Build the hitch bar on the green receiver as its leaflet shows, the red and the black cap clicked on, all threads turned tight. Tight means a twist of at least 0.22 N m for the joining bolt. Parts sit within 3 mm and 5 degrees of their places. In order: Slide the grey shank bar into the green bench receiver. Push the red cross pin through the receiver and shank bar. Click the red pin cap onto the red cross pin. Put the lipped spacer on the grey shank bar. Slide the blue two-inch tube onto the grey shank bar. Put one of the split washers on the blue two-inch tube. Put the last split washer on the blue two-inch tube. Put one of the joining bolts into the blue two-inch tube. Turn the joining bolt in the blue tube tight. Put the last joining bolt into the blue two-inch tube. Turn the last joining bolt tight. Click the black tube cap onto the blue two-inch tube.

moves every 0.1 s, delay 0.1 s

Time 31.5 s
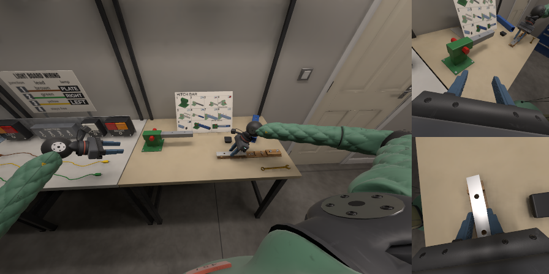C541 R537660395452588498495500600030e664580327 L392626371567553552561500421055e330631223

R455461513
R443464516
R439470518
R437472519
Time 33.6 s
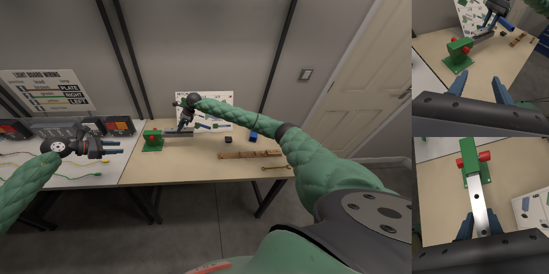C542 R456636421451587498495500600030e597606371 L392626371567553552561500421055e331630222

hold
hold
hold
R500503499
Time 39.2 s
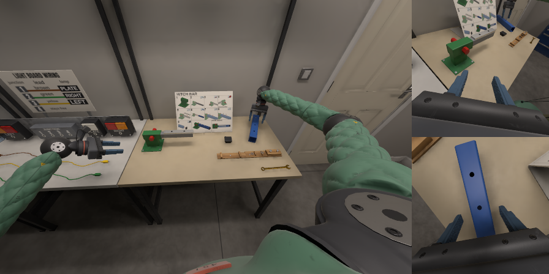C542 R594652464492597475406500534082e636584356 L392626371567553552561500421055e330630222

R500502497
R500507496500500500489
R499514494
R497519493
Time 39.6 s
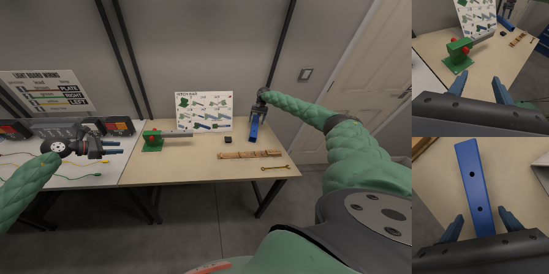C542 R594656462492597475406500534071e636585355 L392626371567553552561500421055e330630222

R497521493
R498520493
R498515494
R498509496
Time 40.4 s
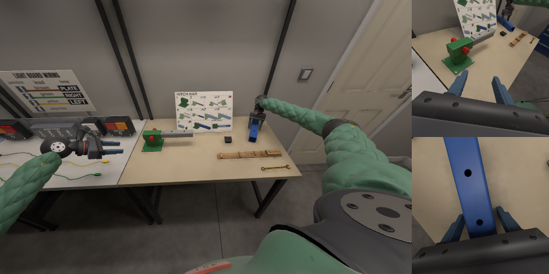C542 R593667460492596475406500534071e636589354 L392626371567553552561500421055e330630222

R500497499500500500460
R500497498501500500460
R500497498501500500490
R500497498500500500490
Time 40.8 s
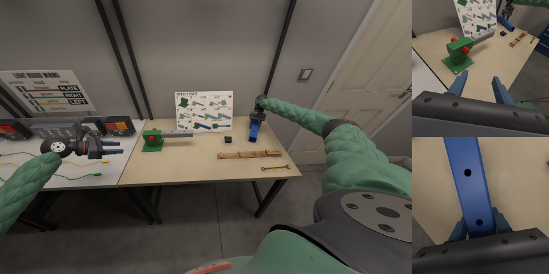C542 R593667460491597475406500534051e636589354 L392626371567553552561500421055e330630222

R500497498500500500490
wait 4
R498487497
R494477495500501500500
R482466489500504500500
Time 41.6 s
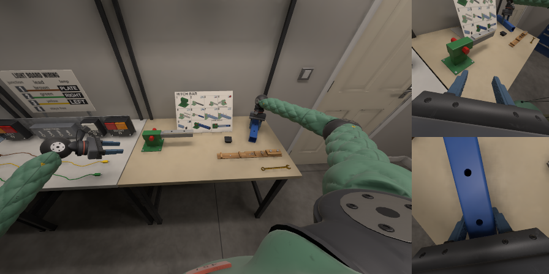C542 R592665458491596475406501535051e637588352 L392626370567553552561500421055e329630221

R470460482500508500500
R462457478500514500500 L498498497
R459464477500520501500
R455472476500523501500e503497498
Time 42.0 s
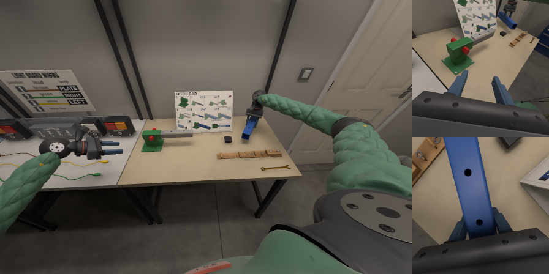C542 R577652450486597478417500555050e643584349 L392626370567553552561500421055e329630221

R457479475500522501500e501499500
R455479475500522501500e499500501
R456480476500523501500e497502502
R455481475500523501500e495503504
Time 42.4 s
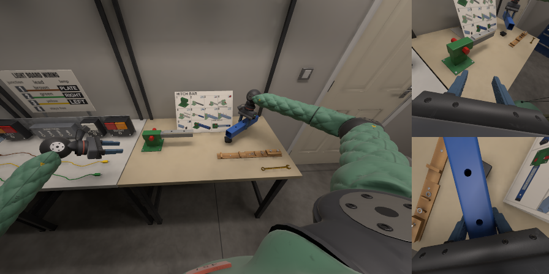C542 R558648439479597485443500582051e646583346 L392626370567553552561500421055e329630221

R455483475500522501500e493504506
R453484476500522501500e491506507
R453486477500522501500e488508509
R455489478500520501500e486508511
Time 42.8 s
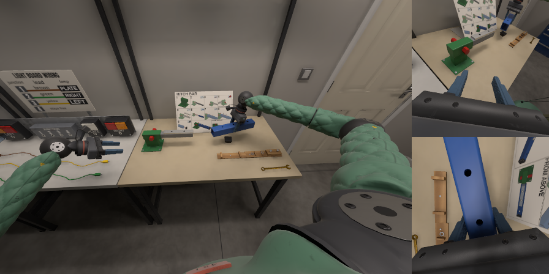C542 R539645429475597493475500597051e646584347 L392626370567553552561500421055e330630222

R456492480500517501500e483510513
R460495484500511501500e480513514
R465498488500505501500e477516515
R476502495e480513513
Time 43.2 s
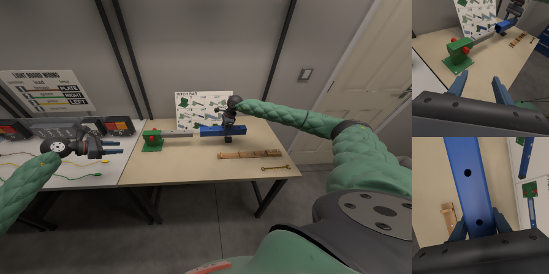C542 R522647423474597498495501600051e640589350 L392626370567553552561500421055e330630222

R484502500e483510511
R494498501e489505507
Re493503505
hold
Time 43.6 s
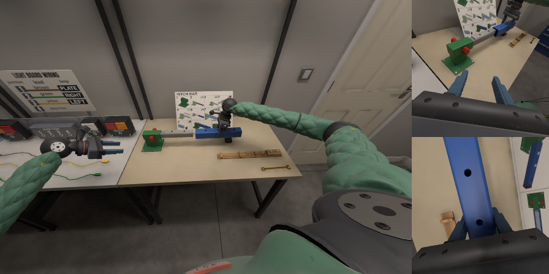C542 R518650423474596498494501600051e638591352 L392626370567553552561500421055e330630221

hold
hold
hold
R499492500
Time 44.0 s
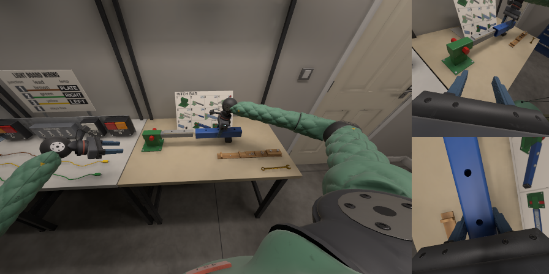C542 R518649423474596498494500600051e637590352 L392626370567553552561500421055e330630222

R498491501501500501500
R496491501
R495492499
R493492498
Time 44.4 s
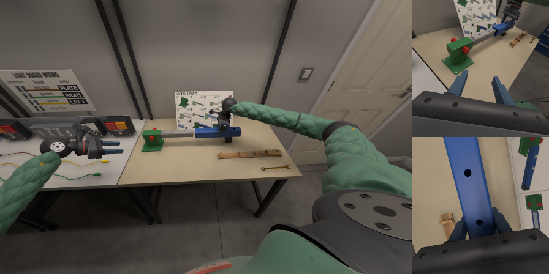C542 R516649424473596499494500600051e636591353 L392626370567553552561500421055e330630222

R491492498
R489492498
R486492498
R480492497
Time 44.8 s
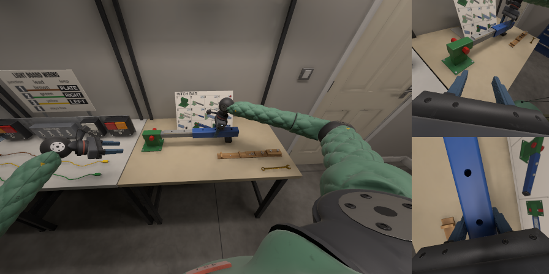C542 R512649424473596499494500600051e633592355 L392626370567553552561500421055e330630222

R474492497
R469492496500500501500
R466492497e470508517
R465491496e467508518
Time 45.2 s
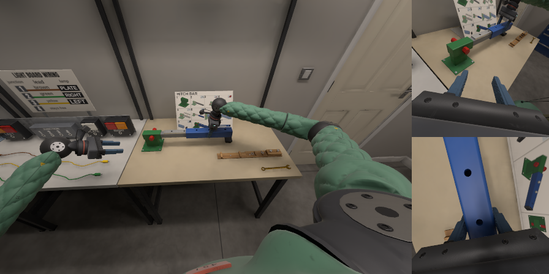C542 R499649423473596499495500600051e624596360 L392626370567553552561500421055e330630222

R464491496e465510517
R464491496e464509517
R462491496e462508517
R465491496e464507515
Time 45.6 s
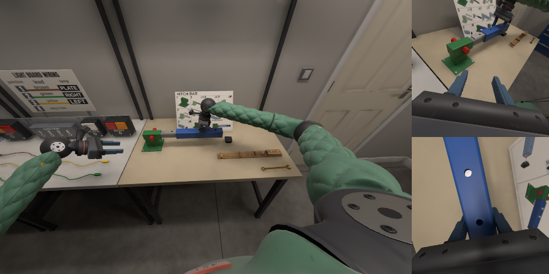C542 R484649422473596499495500600051e612599366 L392626370567553552561500421055e330630222

R465491496e464506514
R469492497e466505513
R473492497e470505511
R480492497e475504508
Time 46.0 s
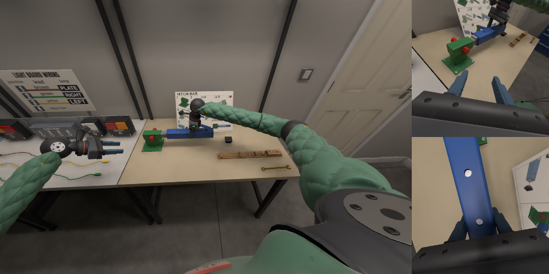C542 R470649421473596499495500600051e601601370 L393626370567553552561500421055e331630222

R485491498e479502507
R491491499e484501505
R496492499e488501504
R499492498e491501503
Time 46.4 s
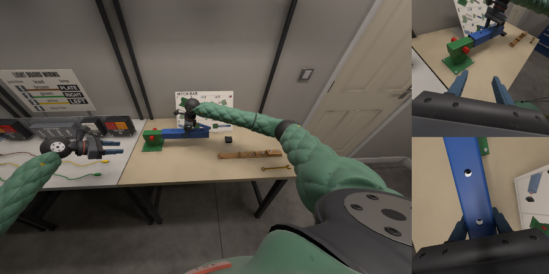C542 R465649421473596499494500600051e597602372 L393626370567553552561500421055e331630221

Re492501503
R501492499
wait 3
R502492499500500500500
hold
hold
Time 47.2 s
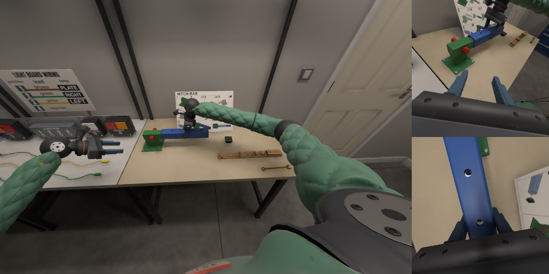C542 R465649421473596499494500600051e597602372 L393626370567553552561500421055e331630221

R502493499
hold
hold
R499492499
R497492499
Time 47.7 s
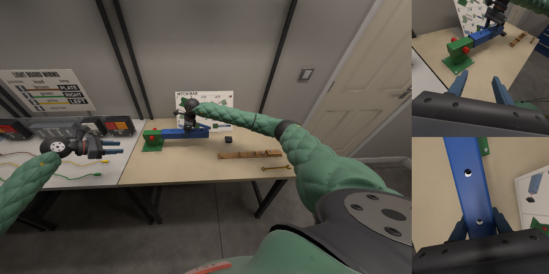C542 R465649421473596499494500600051e597602372 L393626370567553552561500421055e331630221

R498493499
R500494499
R501495499
R501497499
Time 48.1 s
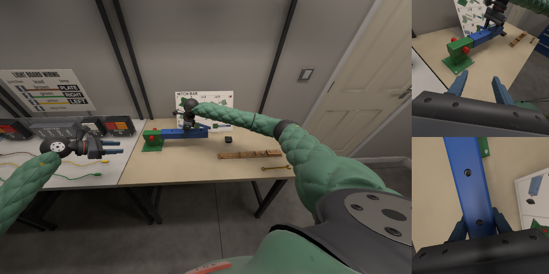C542 R464649421473596499494500600051e596602372 L393626370567553552561500421055e331630222

R502498499
R502499499
R501500499
hold
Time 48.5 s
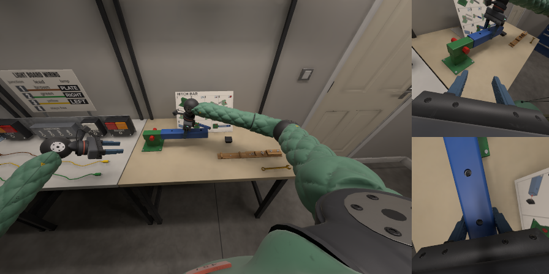C542 R464649421473596499494500600051e595603373 L392626371567553552561500421055e331630222

hold
R502493499
hold
hold
hold
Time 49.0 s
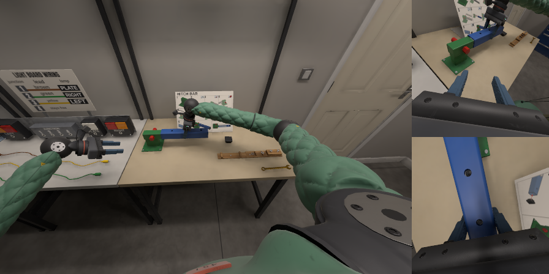C542 R464649421473596498494500600051e596602372 L393626370567553552561500421055e331630222

R502492498
hold
hold
hold
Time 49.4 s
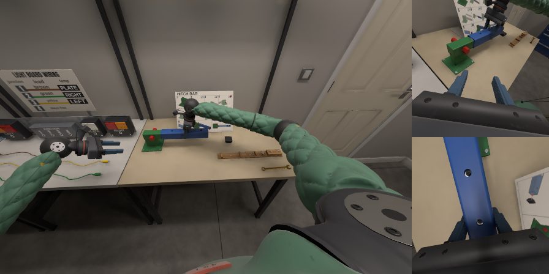C542 R464649420473596499494500600051e596602372 L393626370567553552561500421055e331630222

R500498499500500500527
hold
hold
hold
R501501500
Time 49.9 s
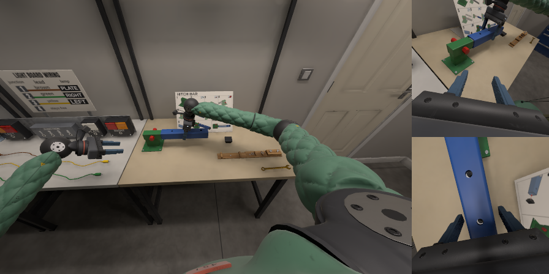C542 R464648421473596499494500600078e595602373 L392626371567552552561500421055e331630223

hold
R502497500
R505487499
R507477499
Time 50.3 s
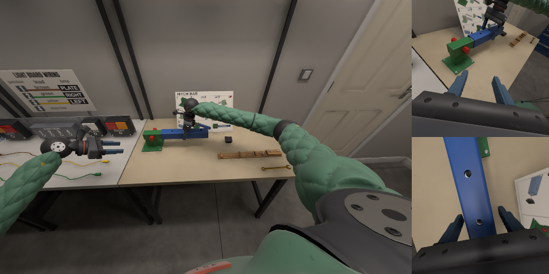C542 R465647421473596498494500600078e596601373 L392626371567553552561500421055e331630222

R508469499
R512464499501499500500
R524461499503497500500
R537462496507494500460
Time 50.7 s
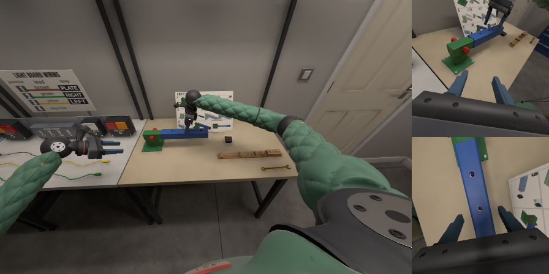C542 R471633421473596500493498600078e602595373 L392626371567552552561500421055e331630222

R549471494516488500460
R556482493523481499460
R559493492526477496475
R560499491525476493500
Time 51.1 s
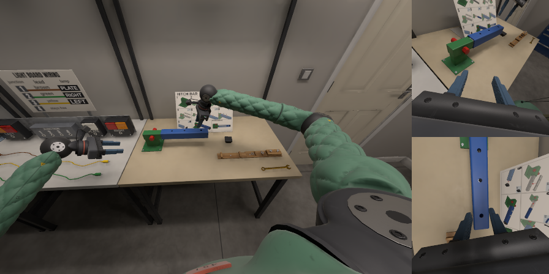C542 R493624419472593523468469589027e626587363 L392626371567553552561500421055e330630223

R563505489519475490500
R564509487512475487500
R566512485508475485500
R564514484506475485500
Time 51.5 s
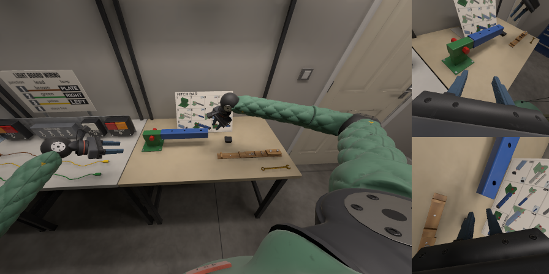C542 R519628414478592533433461563027e648578347 L392626371567553552561500421055e330630223

R566516484506475484500
R563518484504475485500
R562522484498474485500
R561525482491474484500
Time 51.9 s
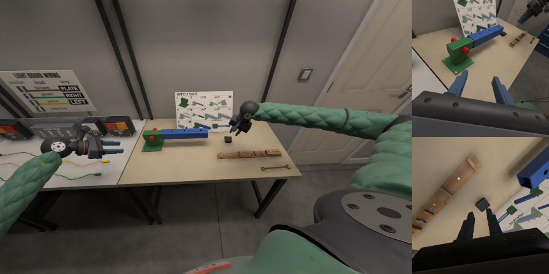C541 R547637407486594531407477530027e664568329 L392626371567553552561500421055e330631223

R558528481484474485500
R554530482482476487500
R548534484484482491500
R539536486488489494500
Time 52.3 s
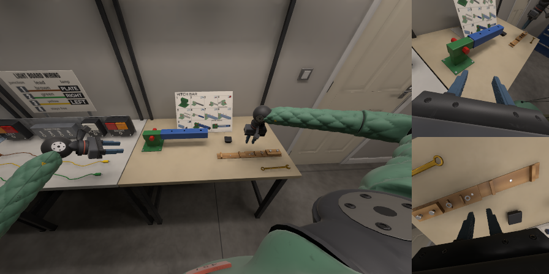C541 R571651400497600505400497499027e669564322 L392626372567553552561500421055e330631223

R525531491494495497500
R511523495
R503511498
hold
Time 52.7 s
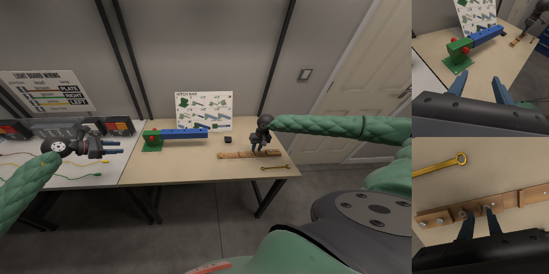C541 R578662398500600500400500495027e670565321 L392626371567553552561500421055e330631223

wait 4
R499498499
hold
hold
R498497499
R494493497
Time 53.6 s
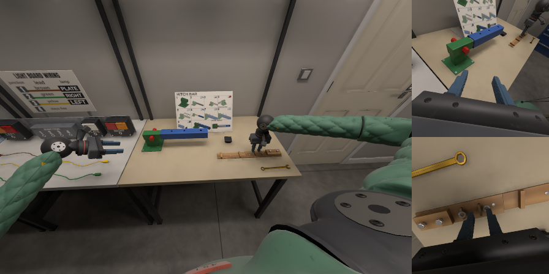C541 R578662398500600500400500495027e670565321 L392626371567553552561500421055e330631223

R490491495
R491497495
R495504496
R498505498
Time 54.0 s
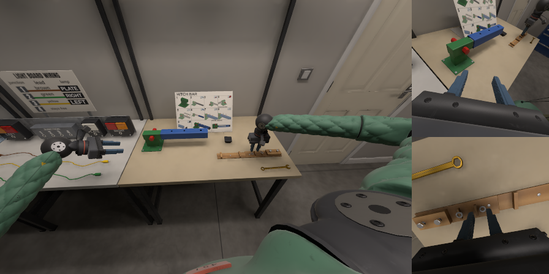C541 R575660397500600500400500495027e669566322 L392626371567553552561500421055e330631223

R499501499
hold
hold
R498498499
R497498500
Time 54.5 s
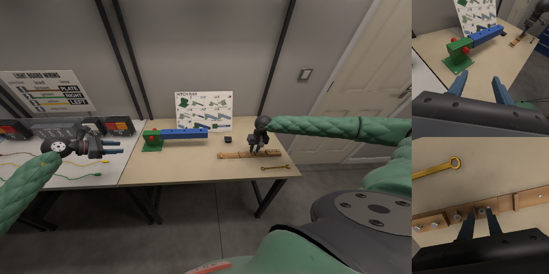C541 R574662396500600500400500495027e669566322 L392626371567553552561500421055e330631223

R497500500
R498503499
R499506499
R499506499
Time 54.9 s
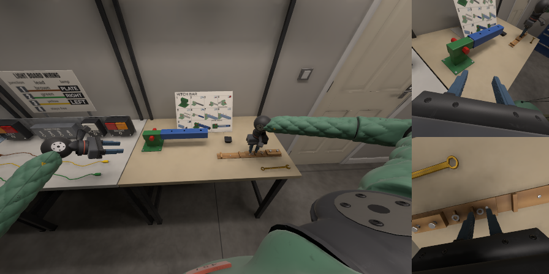C541 R573663397500600500400500495027e668567323 L392626371567553552561500421055e330631223

R499505499
R500503499
hold
hold
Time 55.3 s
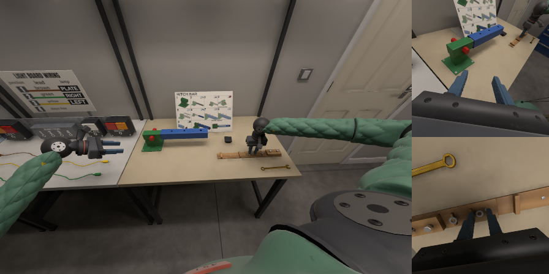C541 R573666397500600500400500495027e668568324 L392626371567553552561500421055e330631223

R500499498500500500473
hold
hold
hold
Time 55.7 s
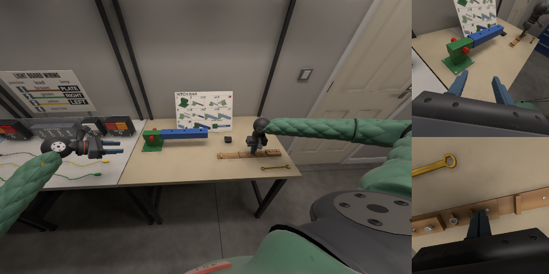C541 R573666397500600500400500495000e668568324 L392626371567553552561500421055e330631223

hold
hold
R500498499500500500527
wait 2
R499498499
